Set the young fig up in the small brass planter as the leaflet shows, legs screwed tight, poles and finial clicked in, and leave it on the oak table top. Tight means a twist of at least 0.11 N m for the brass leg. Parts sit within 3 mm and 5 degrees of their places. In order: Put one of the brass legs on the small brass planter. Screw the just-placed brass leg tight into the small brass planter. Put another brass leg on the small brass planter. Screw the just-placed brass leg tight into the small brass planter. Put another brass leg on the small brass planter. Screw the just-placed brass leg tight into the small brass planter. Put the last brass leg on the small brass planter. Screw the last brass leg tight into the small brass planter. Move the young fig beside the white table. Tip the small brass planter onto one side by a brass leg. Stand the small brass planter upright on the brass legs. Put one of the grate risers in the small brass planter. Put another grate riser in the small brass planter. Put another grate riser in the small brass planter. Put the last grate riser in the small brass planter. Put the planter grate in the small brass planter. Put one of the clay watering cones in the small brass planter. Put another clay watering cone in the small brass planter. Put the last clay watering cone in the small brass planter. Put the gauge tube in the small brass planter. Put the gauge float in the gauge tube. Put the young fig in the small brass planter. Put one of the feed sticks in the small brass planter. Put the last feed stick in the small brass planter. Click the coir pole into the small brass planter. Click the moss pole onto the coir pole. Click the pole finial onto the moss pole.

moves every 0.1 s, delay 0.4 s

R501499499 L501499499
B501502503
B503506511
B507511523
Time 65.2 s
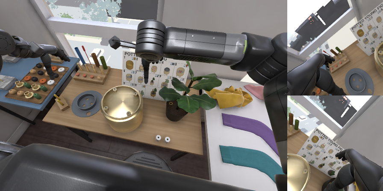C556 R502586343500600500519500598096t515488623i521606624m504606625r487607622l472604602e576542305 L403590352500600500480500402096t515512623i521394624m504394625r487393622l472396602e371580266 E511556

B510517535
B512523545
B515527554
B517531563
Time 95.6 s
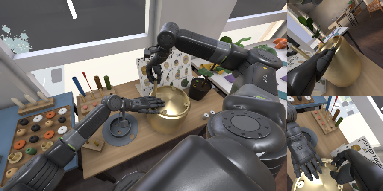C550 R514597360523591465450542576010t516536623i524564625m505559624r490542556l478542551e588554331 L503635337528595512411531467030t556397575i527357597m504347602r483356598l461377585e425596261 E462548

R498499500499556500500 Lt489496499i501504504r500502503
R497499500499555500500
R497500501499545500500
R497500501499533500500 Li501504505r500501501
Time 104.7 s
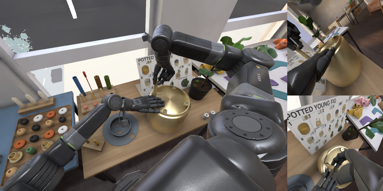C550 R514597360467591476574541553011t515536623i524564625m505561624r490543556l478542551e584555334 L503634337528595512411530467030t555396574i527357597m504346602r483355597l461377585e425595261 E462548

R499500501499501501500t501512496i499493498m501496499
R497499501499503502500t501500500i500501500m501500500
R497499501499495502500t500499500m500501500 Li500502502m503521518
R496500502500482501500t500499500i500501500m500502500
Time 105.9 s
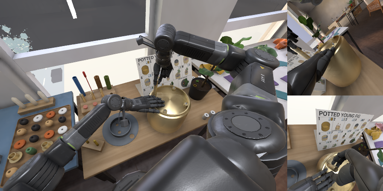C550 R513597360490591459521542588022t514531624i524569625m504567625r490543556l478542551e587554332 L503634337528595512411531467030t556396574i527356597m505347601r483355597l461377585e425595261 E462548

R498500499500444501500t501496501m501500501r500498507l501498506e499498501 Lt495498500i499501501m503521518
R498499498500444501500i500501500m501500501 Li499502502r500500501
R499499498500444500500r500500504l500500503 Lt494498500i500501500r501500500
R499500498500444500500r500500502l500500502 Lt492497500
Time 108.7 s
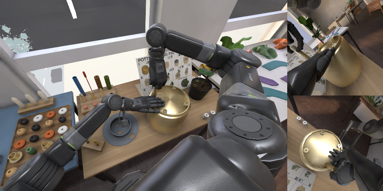C550 R514597360484591539533542416017t515533625i524567626m506563626r490540566l478539559e579557338 L503634337528595513410530468030t555396574i526356596m504347602r482355598l460377585e425595261 E462548

R497499502501557500500r500500497l501500498 L497511499l499500498
R498499502501556500500m500486493r500500497l500500498 Lm503519517l499501498
R498499502501556500500t504527488m500487494r500500497l500500498
R499500501501557500500t504526489i497485495l500500498 L498510498m503520517
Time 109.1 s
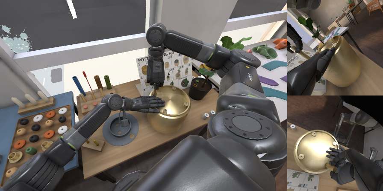C550 R514597360499591541504541409013t515535624i524562625m506563625r490540563l479539557e579557338 L503634337528595513410530468030t555396575i526356596m504347603r482355598l461377586e426595261 E462548

R499500501501557500500t504525489i497486495m500488494r500501498l500501498 Lt491497500m503520517l500501501
R499499501501557500500 Ll500499501
R500499501500557499500t504524490m500489495r500501498l500501499 L498510499l500500501
R500499500500556499500l500501499 Lm503520518l501500502
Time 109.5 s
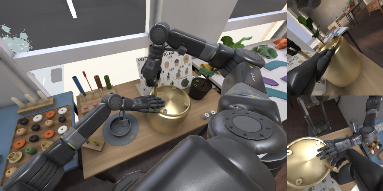C550 R514597361532591526431542441012t515535624i525562625m506561625r490540559l479540554e582556335 L503634337528595512410530468030t555396574i527356596m504346601r482355597l460378584e426595261 E462548

R500500500500557499500r499501499e509494494 Lt492498500l500499500
R500500499500556499500t505523490
R500500499500557499500r499502499 Lt491498501m503521518l500502502
R500500499500556499500 Li500501501l501503503
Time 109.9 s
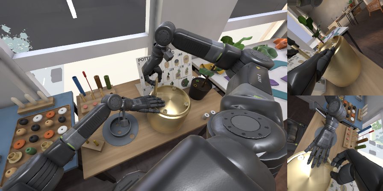C550 R514597360541591494410542510012t514535624i525562625m506561625r490541557l479541552e586555333 L503634337528595512410530467030t556396574i527356596m505346601r482355597l460378585e425595261 E462548

R500500498499556500500 Lt490497500l501504504
R500500498499556500500 Lm503519516l500500499
R499500498499556500500t505524490
R499500498499556499500 L497511498l499499498
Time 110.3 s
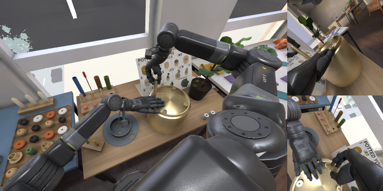C550 R514598360525591467445542573012t514535623i525562625m505561625r490543556l478542551e588554331 L503634337528595513410530468030t556396575i527356596m505347603r482355597l460377585e425595261 E462548

R498500498499556500500e492501506 Ll499500498
R498500498499552500500 Lt490496499m503518515l499500498
R497500498499543500500 Ll499500498
R497500499499530500500i496485495 Ll499500497
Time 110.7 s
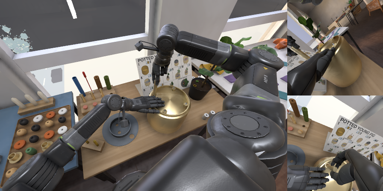C550 R514598360492591459515541590012t515535623i525562625m505561625r490543556l478542551e587555332 L503634337528595513410530468029t556396575i527357597m504348603r482355598l461377586e425595261 E462548

R497500500499516501500 L498510499t491497499l500502500
Lm504518516l500500497
L498510500l500499499
Ll500499500
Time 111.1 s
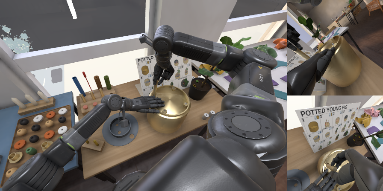C550 R514598360469591473568541561012t515535623i525562625m505561625r490543556l478542551e584555334 L503634337527595513410530468029t555396574i527356597m504347602r482355598l460377585e425595261 E462548

R499500501500500500500 Lm504519517l500499501
Ll501500502
Lt491497501
Li500502502
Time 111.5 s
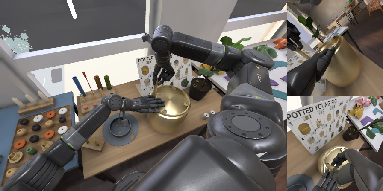C550 R514598360467591476573541554012t515535623i524563626m505561625r490543556l478542551e584555334 L503634337527595512410530467030t555396574i527356596m504346601r482355597l459377583e425595261 E462548

Lt492498501l500503503
R499500501500500500500 Lt493498501
Rt506524490i497484494m500490496 L498510499m504519517l500502501
Ll500500499
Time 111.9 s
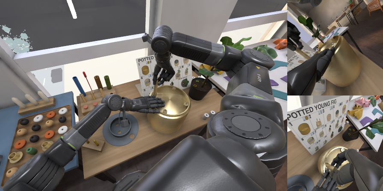C550 R514598360467591476574540554012t515535623i524563626m505561625r490543556l478542551e585555334 L503634337528595512410530467030t555396574i527356596m504346601r483355597l460376584e426595261 E462548

Lt490497500
R499500501499501501500t503515495i499490497m501495498 Ll499499499
R497500500499503502500t500503499i500498499m500499499
R496500501498500502500t500499500i500501500m500501500 Lt492498500i500502502m504520518
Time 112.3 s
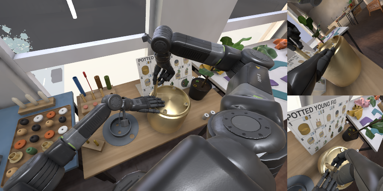C550 R514598360468592477574540554011t515535623i523563625m505560625r490543556l478542551e585555334 L503634337528595512410530467030t556396575i527356596m504346602r483355597l461378586e426595261 E462548

R496500501498488501500t500499500i499501500m500502500
R496500501499473501500t500498500i499502500m500503500
R495500502500457501500t500498500i500502500m500503500 Li500502503
R495500502500447501500t500494500i500504500m501506500r500498502l500499502 Lt491497501
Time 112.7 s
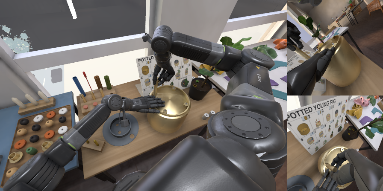C550 R514598360466591477575541552013t515534624i524564625m505561625r490543556l478542551e585555334 L503634337528595512411530467030t555396574i527356596m504346601r482355597l460377585e425595261 E462548

R495500501500444500500m501507501r500499504l501497503 Lm503520517r500501501
R495500501500443500500m502506501r501497504l501498505 Lt492497500i499502502
R497500500500443500500i500499500m501502501r500499505l500499503 Lt493498500
R498499499500444501500t500499501m501499500r500500504l500500502 Lt491497500
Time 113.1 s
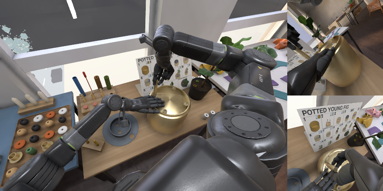C550 R514598360479591463545542579019t515531624i523567626m504563624r490543556l478542551e587555333 L503634337528595512411530467030t555396574i527356597m505346602r482355597l460377585e425595261 E462548

R498499499500444501500r500500504l500500502 Lt492498500
R498499499501444500500r500500502
R498500498501443500500r500500502l501500502e497500502
R498500497500443500500l501500502
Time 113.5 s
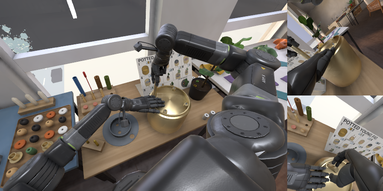C550 R514598360513590459473543586027t515527624i523569626m506570626r490540562l478539556e588555332 L503634337528595512411530467030t556396574i527357597m505347602r483355597l460377585e426595261 E462548

R498500498499444500500 Lt491497500
R499500498500445500500r500500501 Lt490497500r499500500
R500499498500443500500
R501499498500444500500e493501505
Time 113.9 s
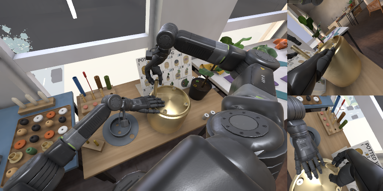C550 R514598360538591481419542540027t515526625i523568626m507568625r490540565l479539558e586555333 L503635337528595512411530467030t556396574i527357597m504347602r482355598l460377585e426595261 E462548

R501500498500444500500
R501500498500444500500 Lr501500500
R501499499500444500500
R501499500500444500500 Lt490497500
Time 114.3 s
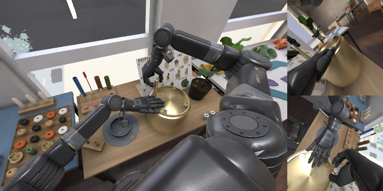C550 R514598360540591514415542469027t515526625i523568626m507568625r490540566l479539559e583557335 L503635337528595512411530467030t555396574i527357597m504347602r482355597l460377585e426595261 E462548

R501500500500443500500
R502500500500448499500e495498503 Li500501502
R501499500500458499500
R500499500500472500500
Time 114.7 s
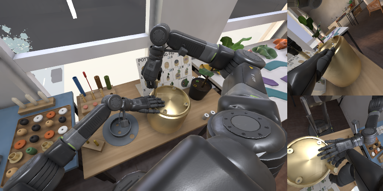C550 R514598360517591539463542417027t515526625i523568626m507568625r490540566l479539559e580558337 L503634337528595512411530467030t555396574i527357597m504347602r482355597l460377585e426595261 E462548

R500500500499487500500 Li500504504
Li500505505
Li500503503
R499499500500500500500 Lt489497500i500501500
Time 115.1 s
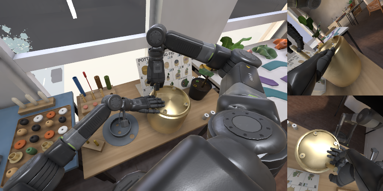C550 R513598361489590541524543413027t515526625i523568626m507568625r490540566l479539559e579557337 L503634337528595512411530467030t555396574i527356597m504347602r483355597l460377585e426595261 E462548

Li500501501
Rt500503500i500498500m500498500
R499500500500498500500t500506500i500494500m500495500 Lt489496500
R500500500500495500500t500506500m500495500
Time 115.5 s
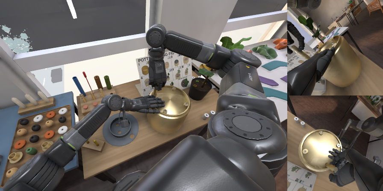C550 R514598360486591540529542414027t515526625i523568626m507568625r490540566l479539559e579557337 L503634337528595512411530467029t555396574i527357597m504347602r483355597l460377585e426595261 E462548

R500500500500495500500t500506500i500499500m500495500
R500499501501499500500t500505500i500500499m500495500 Lt487496500
R499499501501509500500m500500499 Lt486496501
R498500501500521500500t501511496i499492498m499494497r500500499l500500499
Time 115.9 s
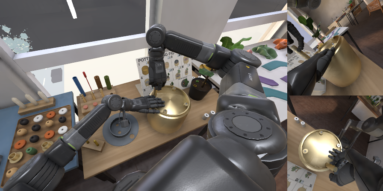C550 R513598360486591539530542414022t515529625i524567626m507566625r490540566l479539559e579557338 L503634337528595512411530467029t555396574i527356597m504347602r483355597l460377585e426595261 E462548

R498501501500536500500t503522490i498486496m499488494r500500497l500500498 Lt485496500
R497500500500549500500t505532484i497481494m499482492l501500497 Lt491497500i500502502
R497499501500555500500r500500497
R497499501500557500500t505530486r500500497l501501497
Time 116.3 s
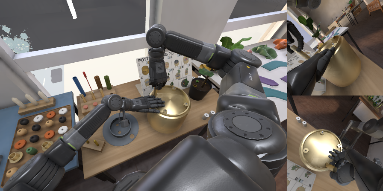C550 R514598360488591541526542413016t514534625i524566625m507564626r490540566l479539559e579558338 L503635337528595512411530467029t555396574i527356597m504347602r483355597l460377585e426595261 E462548

R498499501501558500500m500484493r500500497 Lt491498501
R498499501501557500500i498483494r500500497l500500498 Lt492498501
R499499501501558499500t505531485r500500497l500500498e511493494 Lm504520518
R499499501501557499500
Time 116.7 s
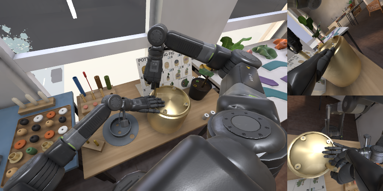C550 R514598360513591540473541413012t514535624i523563625m506562625r490540563l479539557e580558337 L503635337528595512410530467029t555396574i527357597m504347602r483355597l460377585e426595261 E462548

R500499500501548499500t506531485r500501498l500501498
R500499499501536499500
R499499498500521499500 Lm503520517
R499499498500508499500r499501499l500501499 Lm503519517
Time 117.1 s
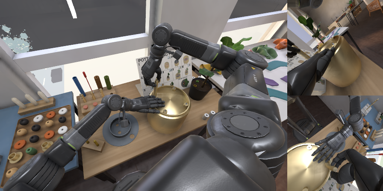C550 R514598360538591517418541461012t514535624i525562625m506562625r490540559l479540554e583557335 L503634337528595512411530467030t556396575i527357597m505346602r483355597l460377585e426595261 E462548

Lm503520517
Lt491497500
Rr500501499 Lm502520517
R499499497500502498500
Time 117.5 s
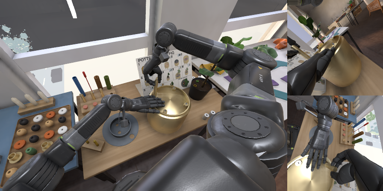C550 R514598360540591495409541510012t513535624i525562625m506562625r490541557l479541552e586555333 L503634337528595512411530467030t556396575i527357597m505347602r483355597l460377585e425595261 E462548

R499499498499508498500 Lt492498500
R499499498499513498500
R499499498499516499500
R499499498500517499500 Lt491497500
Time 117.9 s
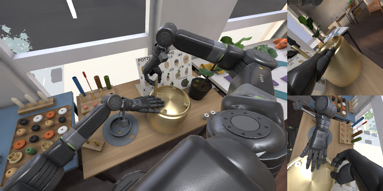C550 R514598360540591495410541512012t513535624i525562625m506562625r490542556l478541551e586555332 L503634337528595512411531467030t556396574i527357597m505347602r483355597l460377585e425595261 E462548

R499499498500516498500t508531486i496483494
R499499498499516498500 Li499501502
R499499498499516499500
R499499498499516499500
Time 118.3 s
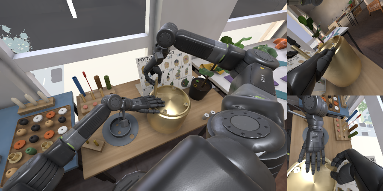C550 R514598360538591486414541532012t513535624i525562625m506562625r490542556l478541551e587555332 L503634337528595512411530467030t556396574i527357597m505347602r483355597l460377585e425595261 E462548

R498499498499516499500 Li499503503m502520517
R498499498499516499500
R498499497499517499500
R498499497499516499500 Li500501502
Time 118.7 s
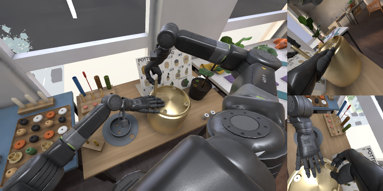C550 R514598360534591478423541549012t514535624i524563625m506562625r490542556l478541551e588554331 L503634337528595512411530467030t556396574i527356597m505347602r483355597l460377585e425595261 E462548

R498499498499516499500
R498499498498516499500 Li500501501
R498499498498516499500 Li500504504
R498499498499516499500 Li500503503
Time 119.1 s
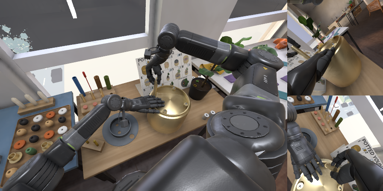C550 R514598360527591469439541568012t514535624i524562625m506562625r490542556l478541551e588554331 L503634337528595512411531467030t556396574i526356597m504347602r483355597l460377585e425595261 E462548

R497499498499516499500 Li500501501
R497499498498516499500
R497499498498516499500
R497499498499516499500
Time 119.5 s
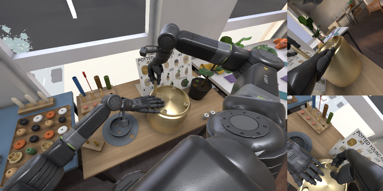C550 R514598360519591464457541581012t514535624i524563625m506562625r490542556l478541551e589554331 L503634337528595512411531467029t555396574i526357597m504347602r483355597l460377585e425595261 E462548

R497499498499516500500 Li501502501m503519517
R497499498498516500500i497482492m499485493
R497499498498516500500
R497499498498516500500e497499502 Li500501501
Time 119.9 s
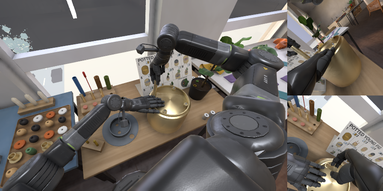C550 R514598360510591460478541589012t514535624i524563625m506562625r490542556l478541551e588554331 L503634337528595512411530467030t555396574i526356597m504347602r483355597l460377585e425595261 E462548

R497499498498516500500 Lt492498501i500500501
R497499499499516500500
R497499499499516500500 Li500501502r499501501
R497499499498516500500 Li500502503m503520517
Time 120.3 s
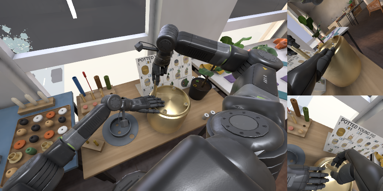C550 R514598360501591459497541591011t513535624i524562625m505562625r490542556l478541551e588554331 L503634337528595512411530467029t555396574i527357596m504346601r483355597l460377585e425595261 E462548

R497499499498516500500
R497499499499516500500 Li500502502
R497499499499516500500 Li500501501
R497499499499516501500
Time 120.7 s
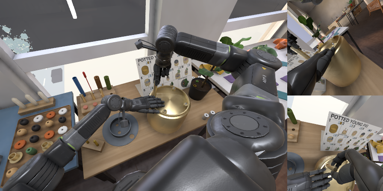C550 R514598360489591460522541588011t514536624i524563625m505562625r490542556l478541551e587555332 L503635337528595512411530467030t555396574i527356597m504346602r482355597l460377585e425595261 E462548

R497499500498516501500t508530486i496480493 Li500502502
R497499500498517501500
R497499500499517500500
R497499500499516500500 Lr500500501
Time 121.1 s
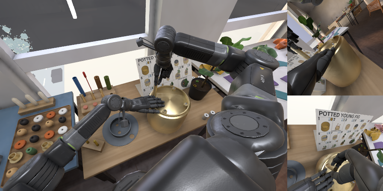C550 R514598360480591464543541581011t514536624i524563625m505561625r490542556l478541551e586555332 L503635337528595512411530467030t555396575i527356597m504347602r482355597l460377585e425595261 E462548

R497499500499516501500 Lt493497500
R497499500499514501500e497499502
Lr501503503
R497499500499502501500
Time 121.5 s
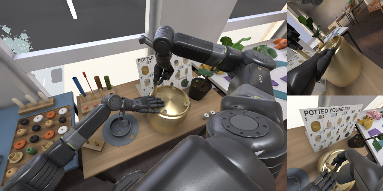C550 R514598360473591469559541569011t514536624i523563625m505561625r490542556l478541551e586556333 L503635337528595512411530467030t555396575i527357597m504347602r482355597l460377585e425595261 E462548

Lt493498500i499501502r501502502
Lt494498500m502519517r500499498
R499500500500500500500 Lt493498500i499501501r500499499
Lr500500499
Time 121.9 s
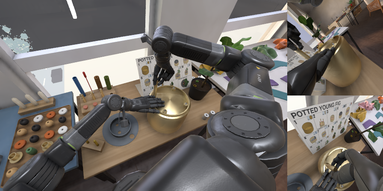C550 R514598360469591474569541559011t513536624i523563625m505562625r490542556l478541551e585556334 L503634337528595512411530467029t556396574i527357597m504347602r482355598l460377585e425595261 E462548

Rt509530486i497479491m501487494 Li500502502
Li500501500r500501500
R499500500500500500500
Lm503519517r500500501
